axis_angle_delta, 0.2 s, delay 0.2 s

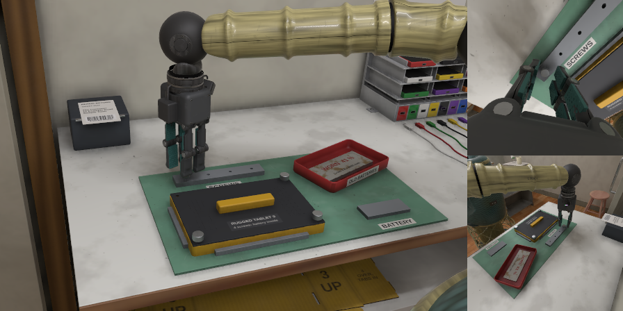R 776 76 53, 0 0 -100, -92 -40 0, 30. Camera -31 285 513, 82 -31 -47, -33 -94 5

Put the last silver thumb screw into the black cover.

position: -0.1 0.0 -0.9; rotation: 0.17 -0.26 0.95 0.5; gripper: 2.3
